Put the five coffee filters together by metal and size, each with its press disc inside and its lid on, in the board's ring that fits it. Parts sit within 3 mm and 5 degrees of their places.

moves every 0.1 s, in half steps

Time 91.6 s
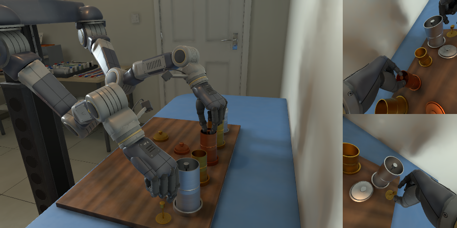C521 R490593369500600500586500449013t515527625i515567626m507543574r490540566l478539560e426573438 L524582430500600500437500578007t515470625i516439626m507456568r490459561l479460555e448557491

L487454506m500501503l500501502
L490466505m500501503r500500502l500501503
Lm500500502r500500502
Lm499500502r500500502l500500502
Lm499500502r500500502
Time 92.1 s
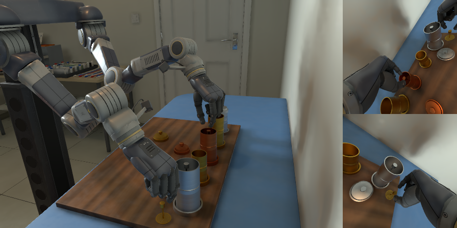C521 R489593369500600500586500449013t515527625i515567626m507543574r490540566l478539560e426573438 L523577430500600500437500578007t515469625i515437626m506457573r490459565l478461559e448555490

Lm500499502
hold
L479490512t500504500i500496500l501500501
L444476529
L414474541
L404488546
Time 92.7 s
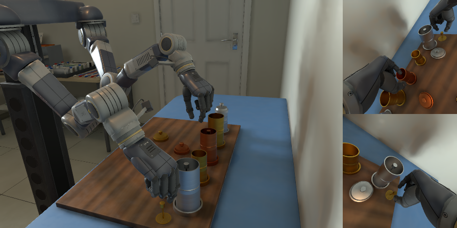C521 R490593369500600500586501449013t515527625i515567626m507543574r490540566l478539560e426573438 L515573434500600500437501577013t515473625i515434626m507456574r490459566l479461560e441562491

L404502547
L404510547e440552526
L404516547
L405520548
L406522546
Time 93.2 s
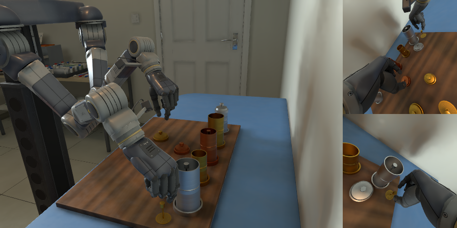C521 R489593369500600500586501449013t515527625i515567626m507543574r490540566l478539560e426573438 L486576448501600499437501578014t515473625i515433626m507456574r490459566l479461560e425577501

L406526546
L409532545
L411540544
L426544536
L454544522
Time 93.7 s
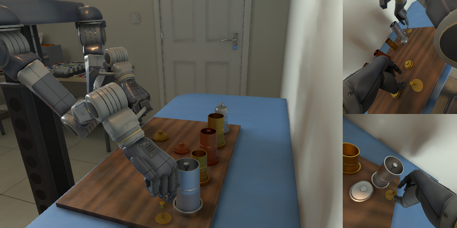C521 R489593369500600500586500449013t515527625i515567626m507543574r490540566l478539560e426573438 L465584458501600500437501578014t515473625i515433626m507456574r490459566l479461560e413589522

L479534512
L492516506
hold
hold
hold
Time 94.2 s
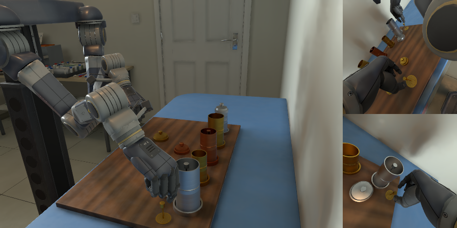C521 R490593369500600500586500449013t515527625i515567626m507543574r490540566l478539560e426573438 L460590460500600500437500578014t515473625i515433626m507456574r490459566l479461560e412591528

R497514503t500506500i501493500 L500516500t500493500i500506500
R497528501 L500532500
R497526501t500506500i501492500 L497528501t500493500i500506500
R497512501t500502499i500497499 L497516501t500498499i500503499
R497506501t501506498i501493498m500500499r500500499l501500499 Lt501495498i501506498m500500498r500500499l500500498
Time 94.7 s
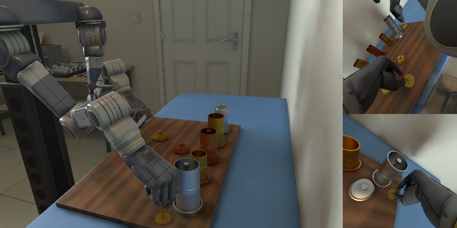C521 R489598369500600500586500449003t515533624i516558626m507544574r490540566l478539560e424575438 L460596460500600500437500578003t515466624i516440625m507456574r490459566l479461560e412591532

Rm500500497r500500497l501500497 L499502502t500498500i500503500m499500500r500500501l500501500
Rt500505499 Lt500496499i500503499m500500499r499500500l500500499
R499494502m500500497r500500497l500500497 L501496503i500503499m500500498r500500498l500499498
R499474502m500500497r500501498l500501498 L510474501t501495499i501504499m500500497r500500497l500500497
R499448502m500500497 L523450500m500500497r500500497l500500497
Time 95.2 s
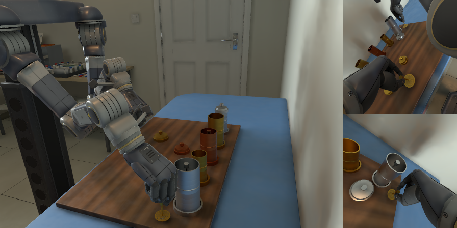C521 R489595369500600500586501449001t515534624i516557625m507544570r490540562l479540556e424574438 L462592460500600500437500578001t515465624i516441625m506456571r490460563l479461557e412591530

R499422502e530470493 L549440498i501505499m500500497r500500497l500499498e516476417
R499406502e537462491 L575438498t500496499r500499498
R502400505r499501499l500500499e538456488 L590442497
R506404513500496500500e536456487 L596450497
R519414532500490500500 L599456496
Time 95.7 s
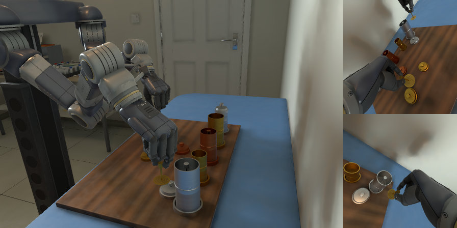C521 R491570371500600500587500450001t515534624i516557625m507544568r490541561l478540555e433564435 L485577458499600500437500578001t515465624i516442626m506456569r490459561l478460555e422582507

R533432551500486500500 L601458496
R544464568500482500500 L601458496
R551494579500478500500 L600462498
R554510584500478500500 L601464496
R555518582500478500500 L601466496
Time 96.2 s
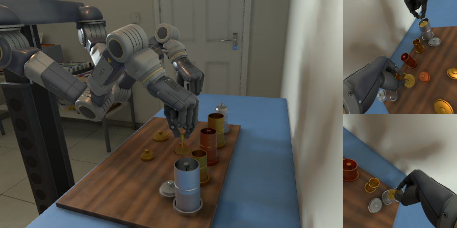C521 R504565390500600500594500467001t515534624i516557625m507544568r490542560l478540555e437560440 L513567457499600500437499578001t515465624i516442626m506456569r490459561l478460555e442567496

R553524579500478500500 L603470495e570434488
R547528573500480500500 L599478496e565436495
R533534553501486498500 L573496497
R518536529501492498500 L545512498
R504522512 L520512498
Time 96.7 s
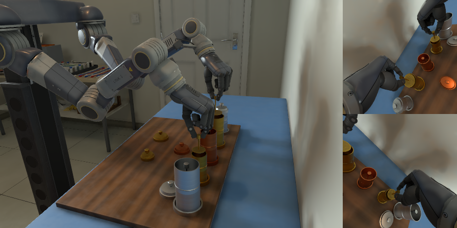C521 R514574404500600500598500481001t515534624i516557625m507544568r490542560l478540555e436562446 L534565456499600500437499578001t515465624i516442626m506456569r490459561l478460555e456553495

hold
hold
hold
hold
hold
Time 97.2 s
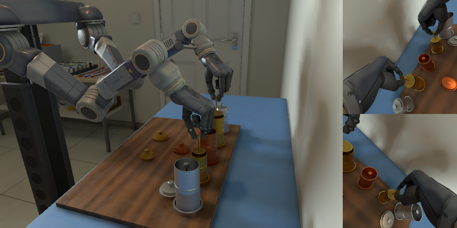C521 R514574404500600500598500480001t515534624i516557625m507544568r490542560l478540555e435563446 L534565456500600500437500578001t515465624i516442626m506456569r490459561l478460555e456554495

hold
R498498499
hold
R498498499
hold
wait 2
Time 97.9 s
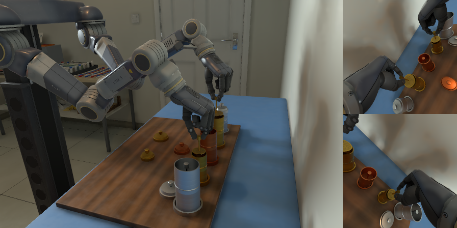C521 R514574404500600500598500480001t515534624i516557625m507544568r490542560l478540555e436563446 L534565456500600500437500578001t515465624i516442626m506456569r490459561l478460555e456554495

R497508501 L497508501t501495499m500500499r500500499
R497522501 L497522501
R499542502e489514507 L497544501
R499552502e487518508 L497558501
R497542501 L496554501
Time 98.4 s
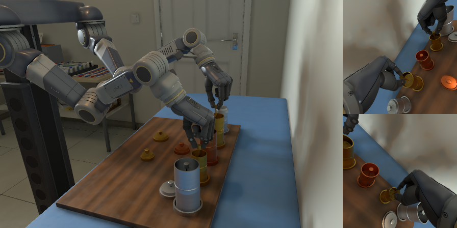C521 R514583404500600500598500480001t515534624i516557625m507544568r490542560l478540555e433566448 L534574456500600500437500578001t515465625i516442626m506456568r490459560l478460555e454558497

R498522499 L496542501
R497508501 L497528501
L497516501
L497508503
Rt501505499
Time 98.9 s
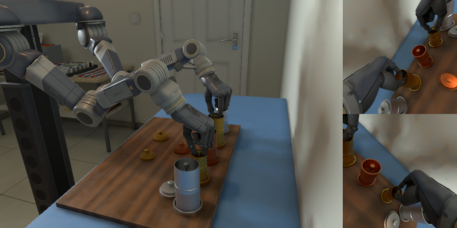C521 R514586404500600500598500480001t515534624i516557625m507544568r490542560l478540555e432568448 L534582456500600500437500578001t515465625i516442626m506456568r490459560l478460555e452562499

hold
hold
Rt500502499i500498499 L499498502t501498499i500502499
R497496501t499500500i500499500 Lt500501500i500500501
Rt500498500i500501500 Lt500502500i500499500
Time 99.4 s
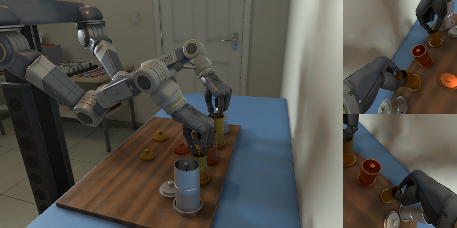C521 R514586404500600500598500480002t515534624i516558625m507544568r490542560l478540555e432568448 L534582456500600500437500578001t515465624i516441626m506456568r490459560l478460555e452562499

Rt500497500i500503500 L497496501t500503500i500497500
R499496502 Lt500504500i500496499
R497492503500498500500 L497490501t500504500i499495500m500500502r500500501l500500501
R485482512 L497470503i499497500m500501503r500500502l500501502
R474472521500498500500t500501500i499502500m500500501r500500501l500500501 L496454507m500501504r500500503l501501503
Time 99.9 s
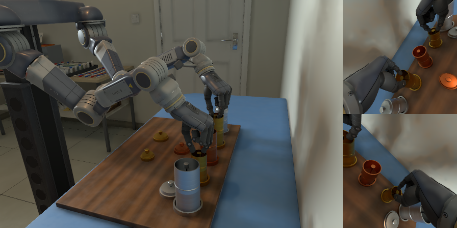C521 R513584405500600500598500481006t515531624i516560626m507544568r490542560l478540555e432568448 L534579456500600500437500578009t515470625i515436626m506456570r490459561l478460556e453561498

R479480518m500500502r500500502l500500502 L496466507m500501503l501501503
R491492508500498500500m500499503r500499503 L497486503m500500502r500500502l500500502
Rm500499503r500499503l500500502 Lm500499502r500500502
Rm500500502r500499503 Ll500500501
Rt500499500m500500502l501500502 Lr500501501
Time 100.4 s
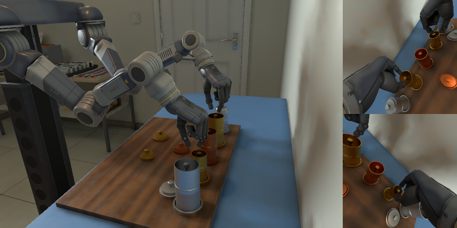C521 R511582407500600500598500483006t515532624i515562626m507543572r490540564l478540557e431568449 L533575456500600500437500578010t515471625i515436626m507456574r490459565l478461559e454559498

L497498501r500501501
R479500518500498500500t500495500i500504500m499500502r500500501 L488484517500498500500
R447502545500494500500l500499501 L473462543500494500500
R422506567500490500500 L458460568500490500500e482516502
R416510573500490500500 L451478583500488500500e474528508
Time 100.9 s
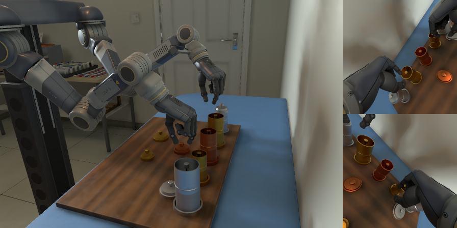C521 R504582413500600500599500485012t515527624i515565626m506543574r490540566l478539559e424575453 L530570463500600500434500575010t515471625i515436626m507456574r490460566l479461560e451562498

R417516571500490500500 L446502589502488501500
R419520570499490502500 L448516590502488501500
R422528568499490502500 L450522586501486503500
R424536567502490501500 L448522586501486503500
R438542553502492501500 L447524588499488502500
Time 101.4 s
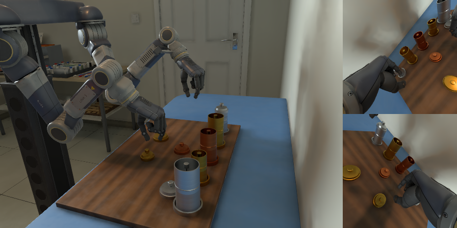C521 R480589434501600499600499496013t515527624i515566626m506543574r490540566l478539559e400587457 L515572489500600500425500566010t515471625i515436626m507456574r490460566l479461560e442574505

R460546531 L447528588500488500500
R482536515502496501500 L455532578502488501500
R494516506502498501500 L465538558501492503500
L479530537501496503500
R500500500 L490514516500498500500
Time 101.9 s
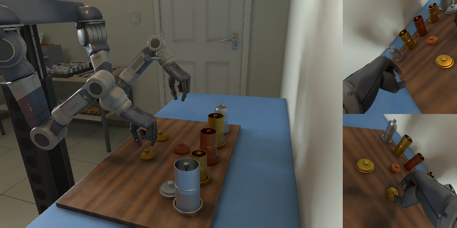C521 R474596439500600500600500498013t515527624i515566626m506543574r490540566l478539559e389591455 L504581506500600500419500559010t515471625i515436626m507456574r490460566l479461560e433584516

hold
L498498499
hold
hold
R498514499t500504500i500496500 Lt500503500i500498500
